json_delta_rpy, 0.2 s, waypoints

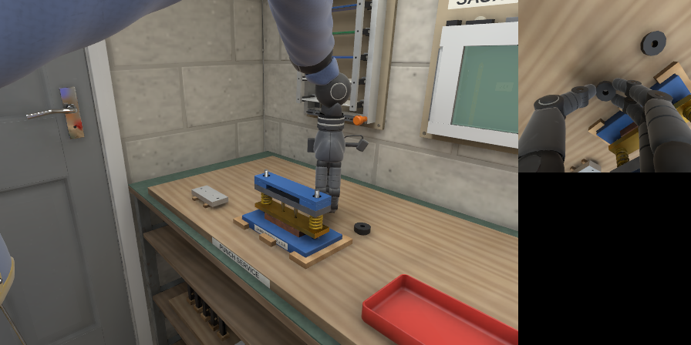R 839 121 823, -1 0 -100, -47 -88 0, 25, tips 0 -26 177, 15 22 178, -15 23 178. Camera 450 -556 1170, 29 90 -34, 95 -32 -2

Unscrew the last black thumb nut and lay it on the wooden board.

{"arm": {"position": {"x": 0.4, "y": -0.6, "z": -12.5}, "rotation": {"roll": -0.1, "pitch": -0.3, "yaw": -2.0}, "grip": 0.07, "thumb": {"thumb_x": 0.0, "thumb_y": 11.6, "thumb_z": -4.1}, "index": {"index_x": 0.0, "index_y": -8.0, "index_z": -2.6}, "middle": {"middle_x": 0.0, "middle_y": -8.0, "middle_z": -2.7}}}
